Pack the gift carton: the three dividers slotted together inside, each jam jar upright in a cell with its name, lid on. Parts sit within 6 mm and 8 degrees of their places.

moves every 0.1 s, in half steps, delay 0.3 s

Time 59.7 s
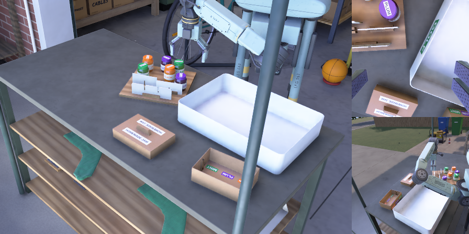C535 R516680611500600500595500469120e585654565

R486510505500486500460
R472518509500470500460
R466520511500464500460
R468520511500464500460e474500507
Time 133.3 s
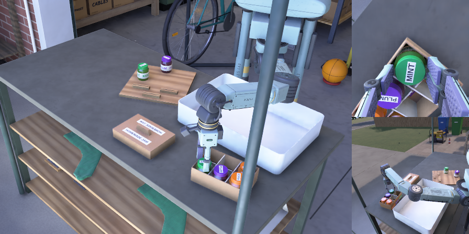C535 R528713500500600500493500600053e597676554

R482488599
R481498605
R481500605e522478507
R480500603e516472509
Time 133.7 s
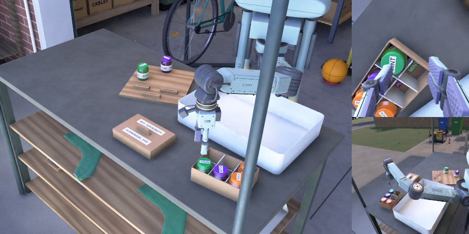C535 R525707514500600499493501600057e603672554

R481500605
R481500605
R481500605
R479500607
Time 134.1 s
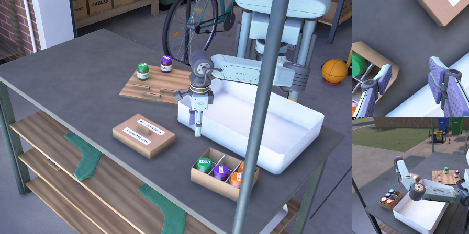C535 R521706540500600499493501600058e607667556

R479502605
R479502605e470504499
R478500603
R479500605
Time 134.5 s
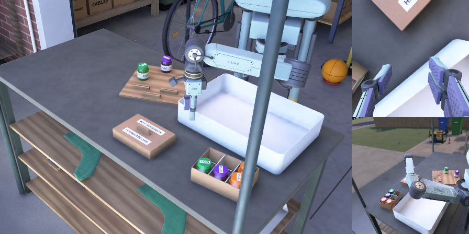C535 R516707563500600499493501600058e604664557

R481498605
R481500605
R479500605
R479500605e443488517
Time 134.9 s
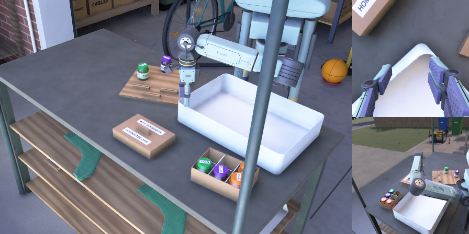C535 R512706585500600499493501600058e596663558

R480500603e437498515
R480500601e427512515
R479500605e419518520
R479500605e423504529
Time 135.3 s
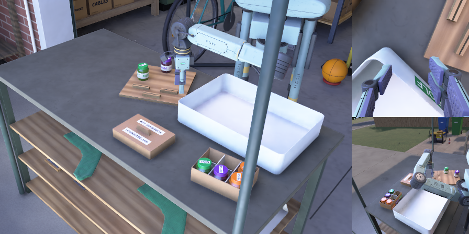C535 R508707608500600499493501600057e584660562

R480500603e428492537
R481500605e420508540
R480500603e420510546
R479500605e426496555
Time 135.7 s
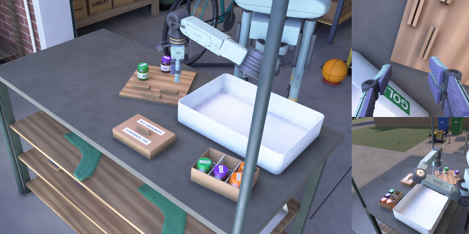C535 R503706631500600500493501600057e567660569

R478500603e433490561
R480500603e425514561
R480500603e427518567
R478504603
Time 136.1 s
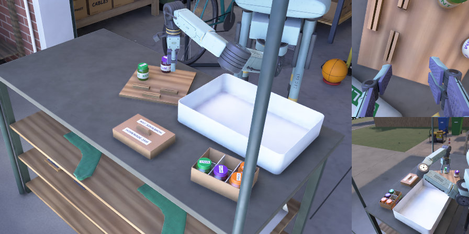C535 R499706651500600500493500600058e550660581

R482508599
R485514577
R488520553
R495514524
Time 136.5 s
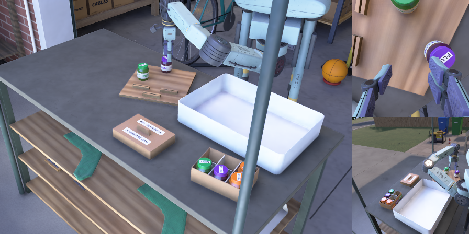C535 R495707676501600499493501600057e536661597

hold
R500500498
hold
hold
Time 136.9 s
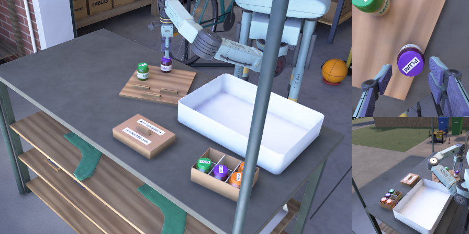C535 R493710683500600500493500600058e532662603

hold
R500514500
R500526500
R500530500
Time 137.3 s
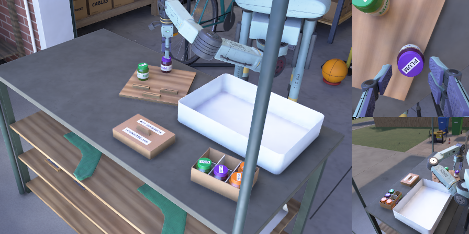C535 R493710683500600500493500600058e532662602

R500526500500500500479
R500518500
R498510500
hold
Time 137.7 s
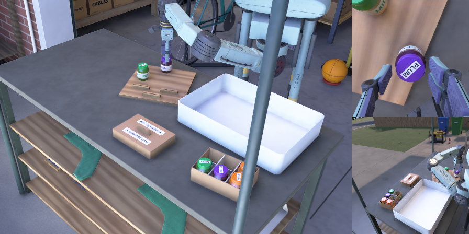C535 R493716683500600500493500600054e532664602

hold
R500474498
R502446494
R507420482
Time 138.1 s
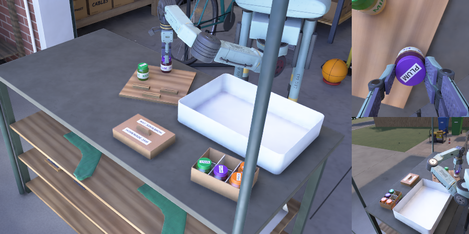C535 R493717683500600500493500600045e531665602

R513410465e525470483
R518416443
R523438425
R528458413
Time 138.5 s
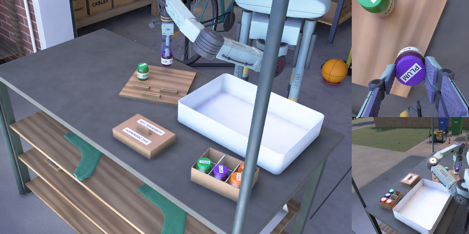C535 R495702679500600500493500600044e535659600

R532476405
R534488398
R534496396
R532500397e561528431
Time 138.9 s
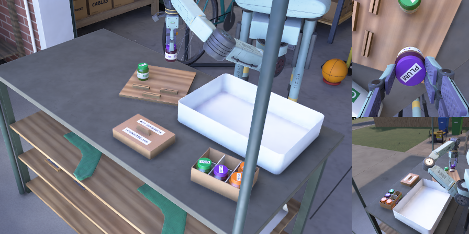C535 R500692661499600500493500600044e546657587

R532502397e561532435
R532502397e569526441
R532500401e586502452
R532498401e588500458
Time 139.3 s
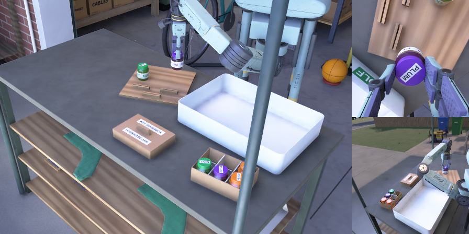C535 R507691638500600501493499600044e560662572

R534498396e593498464
R534500398e591498472
R534500398e585504476
R532500399e585496484
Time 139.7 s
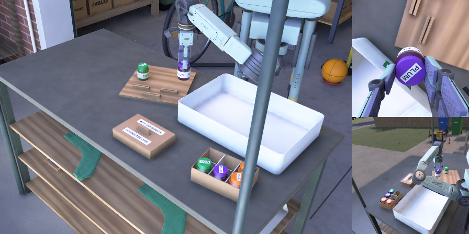C535 R514691616500600500493500600044e579663562

R530500399e578498489
R532498401e574496495
R532498399e572494501
R532498399e560504499
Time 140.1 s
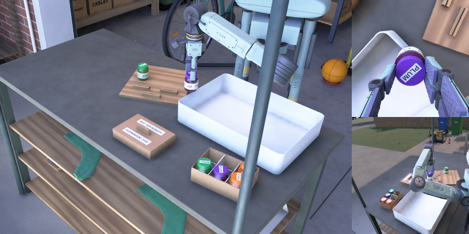C535 R521691594500600501493499600044e597663558

R532498399e554500502
R532500399e552490508
R532498403e540500504
R534498400e530512499
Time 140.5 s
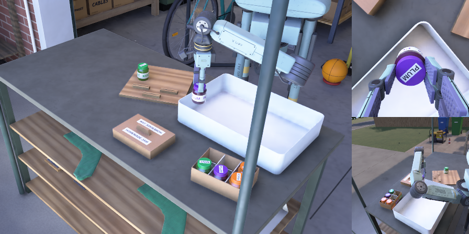C535 R528691572500600501493499600044e611663558

R532500399e524510499
R532500399e522488509
R532500399e516486509
R532498399e506498502
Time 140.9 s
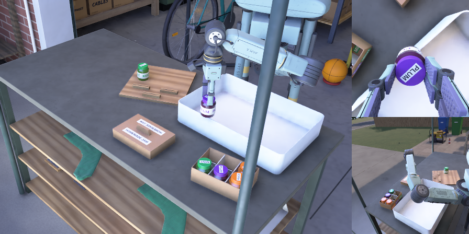C535 R535691550500600501493499600044e619664558

R530500401
R530502403
R530506403
R528524409
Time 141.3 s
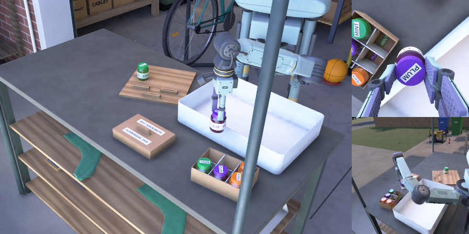C535 R542691527500600501493499600044e620664559

R524542417
R514552447
R505548478
R498530494
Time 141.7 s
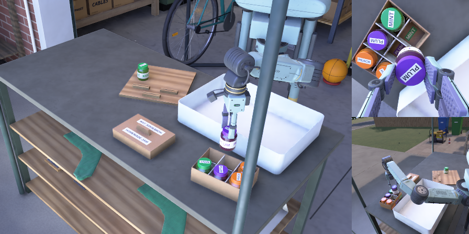C535 R549696507500600501493499600044e617667557

hold
hold
hold
R500508502
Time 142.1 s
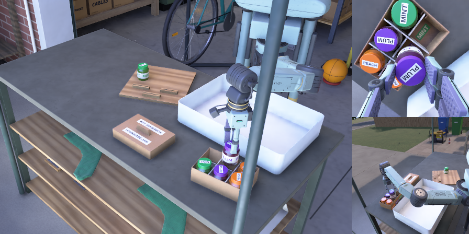C535 R550703504500600500493500600044e618671556

R500520502
R500532500
R500542500
R500548500
R500550500
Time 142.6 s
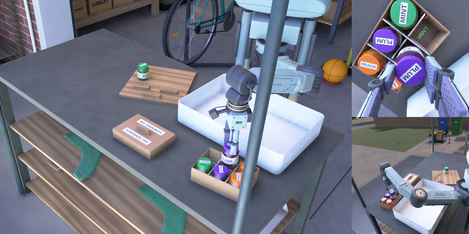C535 R550706504500600500493500600044e619673555

R500538500
R500524500500500500510
R500510500500500500508
hold
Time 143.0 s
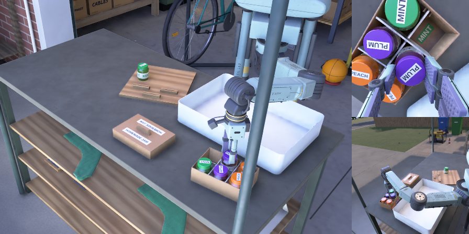C535 R550717504500600500493500600044e622677554

hold
hold
hold
R500474502
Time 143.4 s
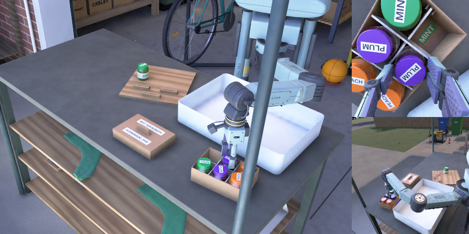C535 R550719504500600500493500600052e622678554

R498448506
R483442529
R468454555500500500505
R457474578
R452488592
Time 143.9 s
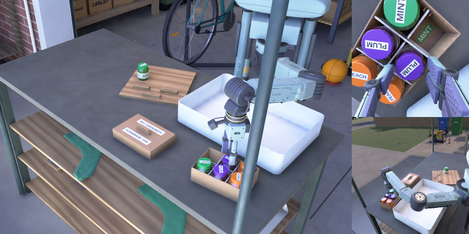C535 R548710507500600500493500600052e621674555

R450496596
R448500596
R448500596
R448500596
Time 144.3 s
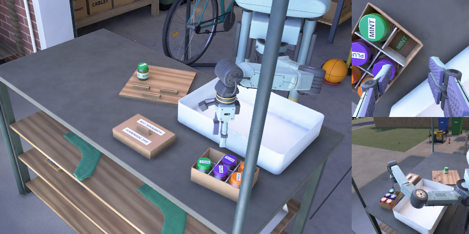C535 R538707526500600499493501600057e620670556

R450500596
R448500596
R450500594
R450500594
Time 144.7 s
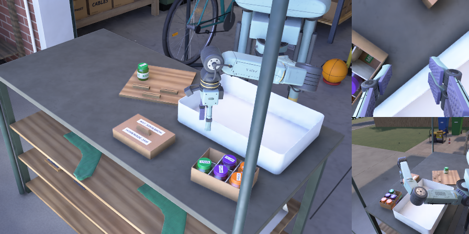C535 R529707544500600499493501600057e614668556

R448500596
R448500596
R448500598
R450500594
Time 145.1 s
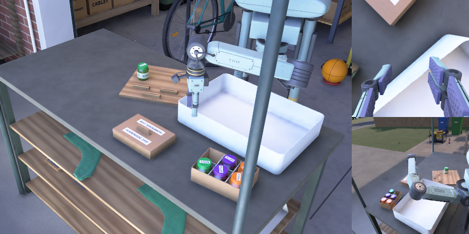C535 R516707568500600500493500600057e604664557

R450500594e431492515
R450500596
R450500596
R448498594e415514522
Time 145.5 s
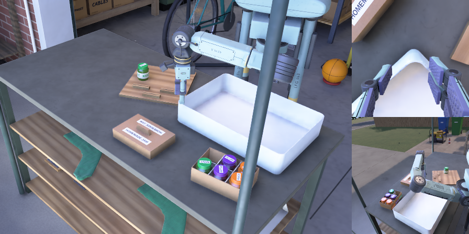C535 R507707586500600500493501600057e589661560

R450500592e413520524
R450502592e419504536
R450500596
R450500598
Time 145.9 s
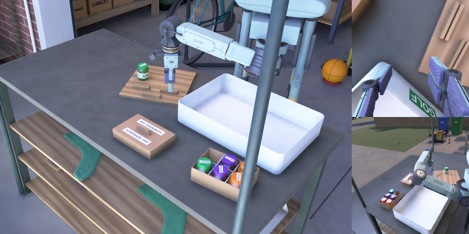C535 R495706607500600500493500600057e571662566

R448500596
R448500594
R448500596
R450500596
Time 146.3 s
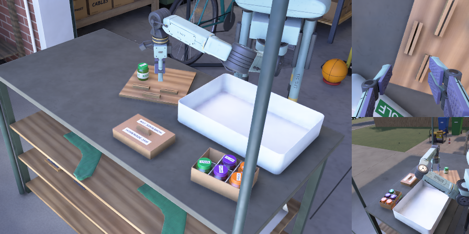C535 R485707628501600500493500600057e554660577

R450502596
R452506588
R463516570
R474522549
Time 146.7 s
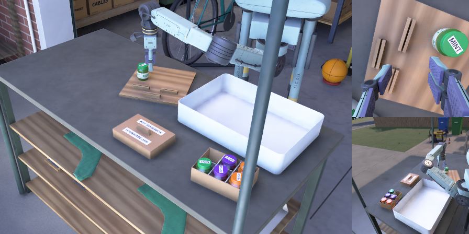C535 R473707650501600500493500600057e539660594

R487514521
R496504504
hold
R500500500
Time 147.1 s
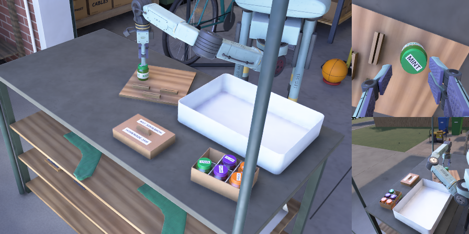C535 R466710663501600500493500600057e532662603

R500502500
R500514500
R500526500
R500530500
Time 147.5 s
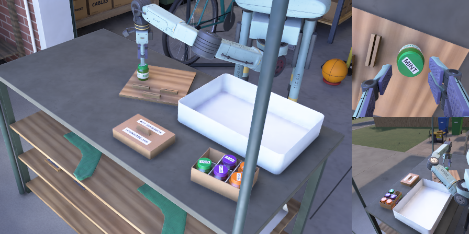C535 R466710663500600500493500600057e532662603

R500526500500500500479
R500518500
R500508500
hold
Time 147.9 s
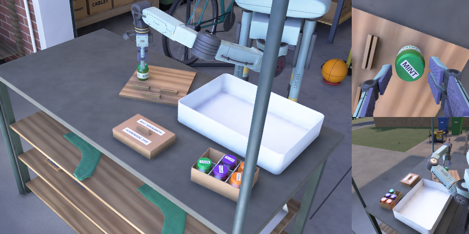C535 R466715663500600500493500600057e532664602

hold
hold
hold
hold
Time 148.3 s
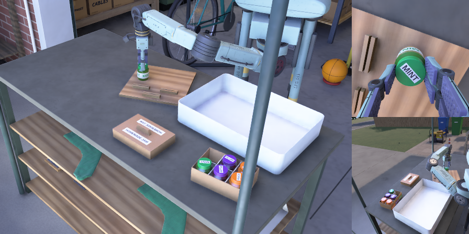C535 R466717663500600500493500600045e531665602

R502474498
R504444494
R509420482
R517410465
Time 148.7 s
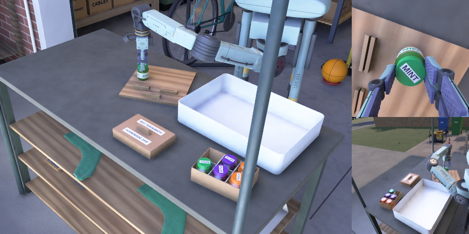C535 R466715663500600500493500600044e532664602

R526420445
R535434426
R540458414
R544476406
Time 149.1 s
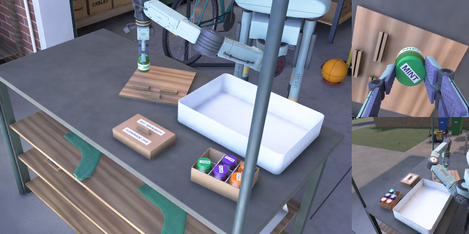C535 R469699658500600500493500600044e538656599

R546492404
R546498402
R544500404
R546500402
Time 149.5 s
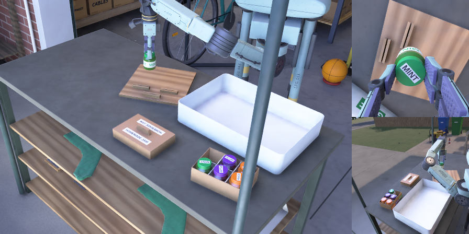C535 R479691636499600500493500600044e551653585

R548500402e564518445
R546498404
R544500406
R546500404
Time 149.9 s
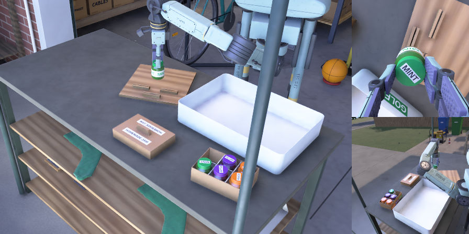C535 R489691615499600500493500600044e565656572

R546500404
R546500402
R544498404
R544498404
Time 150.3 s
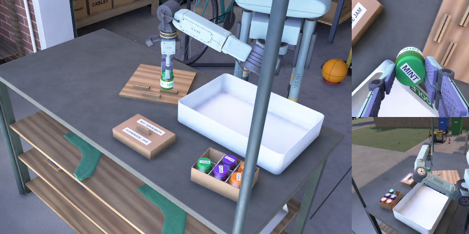C535 R499691593500600500493500600044e580659564

R546500402
R548500402
R544498406
R546498404e546500496
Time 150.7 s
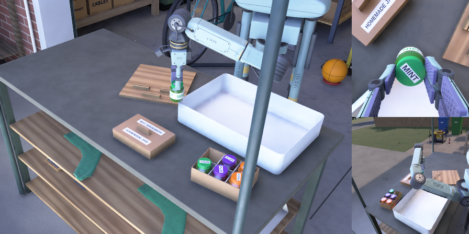C535 R509691572500600500493500600044e592663559

R546500406e546488502
R544500406e538492502
R546498402
R546500404
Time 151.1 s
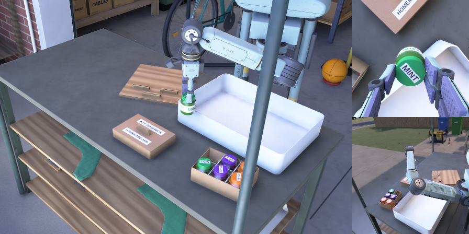C535 R518691554500600501493499600044e603663558

R544502406
R544506404
R540524412
R535542424
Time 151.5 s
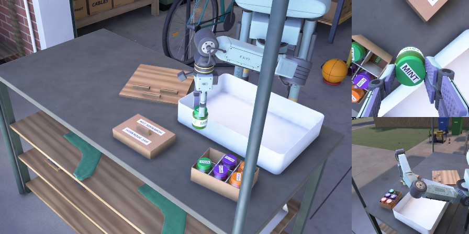C535 R529692530500600501493499600044e608664557

R524552449
R511548476
R502530494
hold
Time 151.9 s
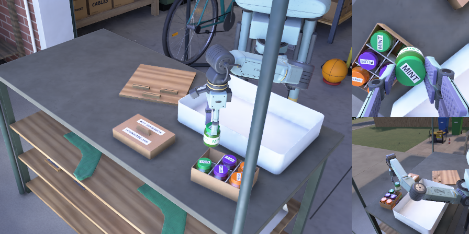C535 R536699514500600501493499600044e610669555

hold
R500498502
R500500502
R500508500
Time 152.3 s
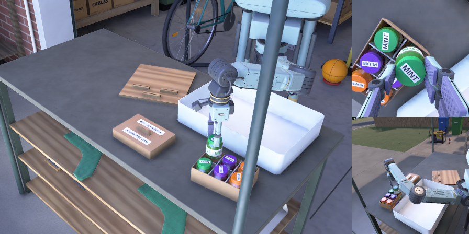C535 R537703513500600500493500600044e611671555

R500518500e504498500
R500532500e510496502
R500540500e512504499
R500548500
R500550500
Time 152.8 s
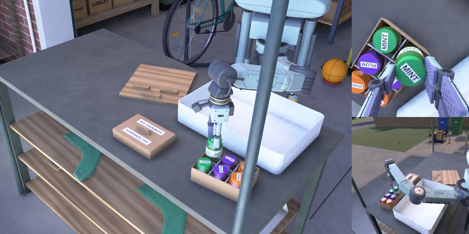C535 R537706513500600500493500600044e613671555

R500540502
R500524500500500500510
R500510500500500500508
hold
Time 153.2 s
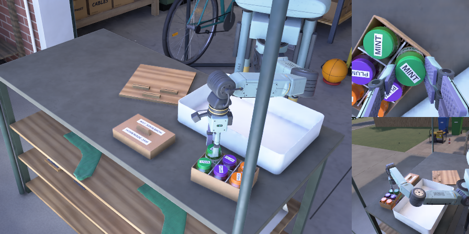C535 R537718513500600500493500600044e615675554

R500500500
hold
hold
R498474502500502500500
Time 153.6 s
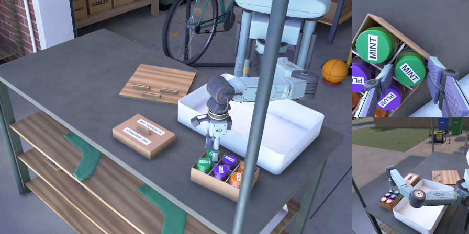C535 R537719513500600500493500600052e615676554

R490450506500508500475
R459454524500518500500
R428470543500528500500
R410486554500532500500
R408494556500530500500
